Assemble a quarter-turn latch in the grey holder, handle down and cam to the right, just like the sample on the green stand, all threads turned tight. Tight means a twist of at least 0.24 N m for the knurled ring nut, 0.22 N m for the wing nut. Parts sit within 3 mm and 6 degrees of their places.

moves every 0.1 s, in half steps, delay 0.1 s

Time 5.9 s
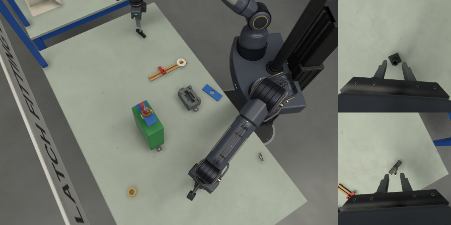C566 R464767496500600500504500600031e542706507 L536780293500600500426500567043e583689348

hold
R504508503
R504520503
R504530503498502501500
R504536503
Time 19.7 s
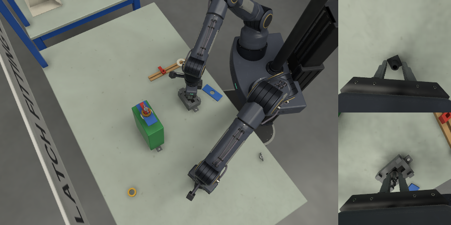C566 R528778395500600500508500600020e558691462 L537787294500600500426500567043e581691347

L501498502500500500469
hold
hold
hold
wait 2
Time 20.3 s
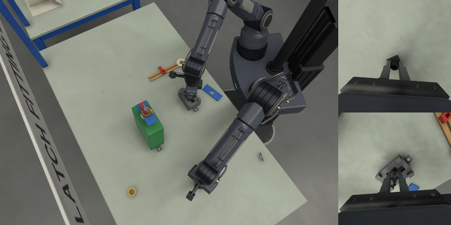C566 R528778395500600500508500600020e558691462 L536787294500600500426500567021e581691347

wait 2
R501482502 L503484501
R501462502500500500540 L503468505
R502438504500500500540e506488512 L500446527500506500500
R503426510500498500540 L498436553500512500500
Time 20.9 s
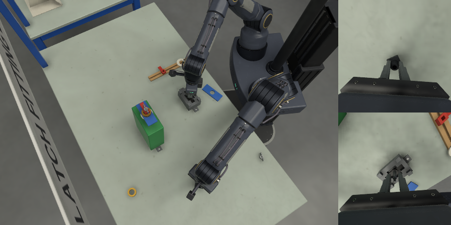C566 R528773395500600500508500600020e559690463 L537783294500600500426500567021e582690347

R497438538500490500540 L493440584500520500500
R490466568500482500535 L493454606500524500500
R483498598500474500500 L492466621500526500500
R479522618498468501500 L491472623500528500500
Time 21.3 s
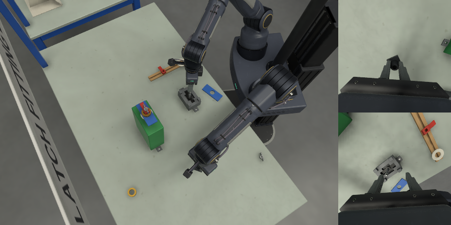C566 R527763404500600500499500600068e561685470 L535772313500600500437500577021e590680355

R479536627500464500500 L491476623500528500500
R481540626500464500500 L491476623502528499500
R481542622500466500500 L492478623502528499500
R482546615500468500500e499504574 L491476623500528500500
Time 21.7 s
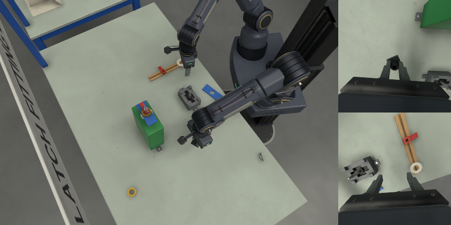C566 R522771430500600500474500597068e562682489 L533768338500600500454500589021e598674363

R486552592500476500500e494512555 L491476623500528500500
R490554565500482500500e490514534 L491476623502528499500
R494544537e487512513 L491476623502528499500
R498530514e487510502 L492476623500528500500
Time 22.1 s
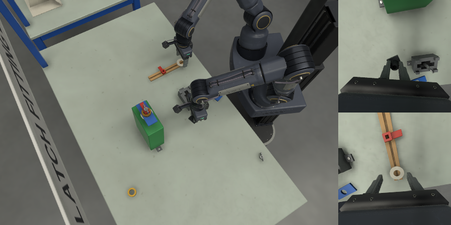C566 R519781447500600499458501591068e561683501 L531763363500600500472500596021e602671368

R502516504e492506497 L493480620500528500500
R503504501501500502500 L493484611502526499500
L492494596502522499500
L495508574500518500500
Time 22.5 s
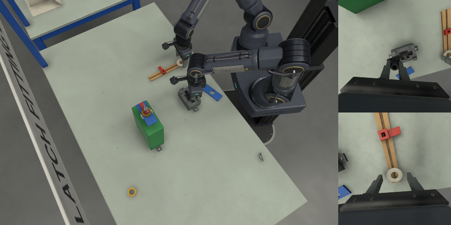C566 R519784448500600500458500591068e560684501 L529759387501600500491500600021e600670373

L498518544
L499518521501504502500
L501510506
L503502501
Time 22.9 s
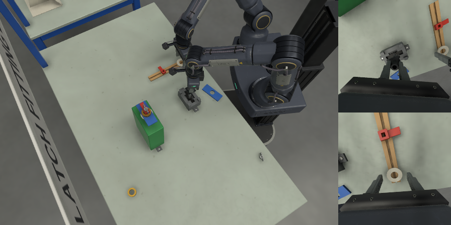C566 R519784448500600500458500591068e560684501 L528763395500600500498500600021e597670376

hold
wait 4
R500500500 L502498499
hold
hold
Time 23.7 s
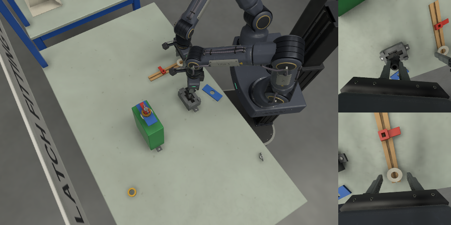C566 R519784448500600500458500591068e560684501 L528763395500600500498500600021e597670376

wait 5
L502502499
L502504499
L502508499
L503510501
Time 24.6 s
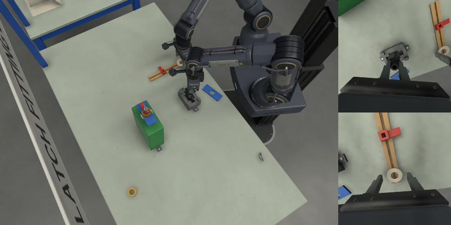C566 R519784448500600500458500591068e560684501 L528764395500600500498500600021e597671376

L503510501
L503510501
L502510499
L502510499
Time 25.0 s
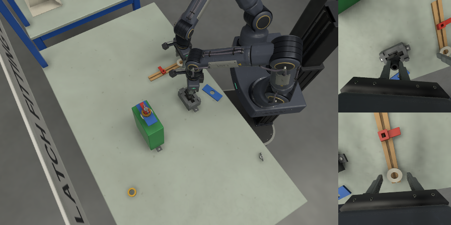C566 R519784448500600500458500591068e560684501 L528767395500600500498500600021e596671377

L503510501
L503510501
L502510499
L502510499
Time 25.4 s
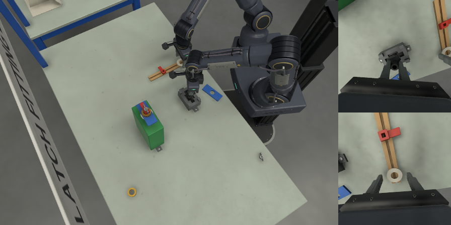C566 R519784448500600500458500591068e560684501 L528769395500600500498500600021e594671377

L502510499
L503510501
L503510501
L503510501
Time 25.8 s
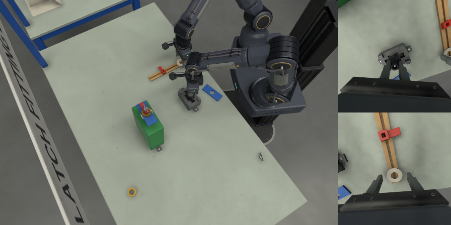C566 R519784448500600500458500591068e560684501 L528772395500600500498500600021e593672377

L502510499
L502510499
L502510499
L501510502
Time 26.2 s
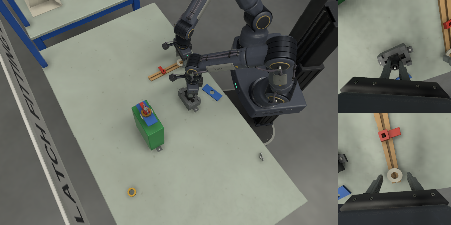C566 R519784448500600500458500591068e560684501 L528774395500600500498500600021e592672377

L501510502
L503510501
L502510499
L502510499
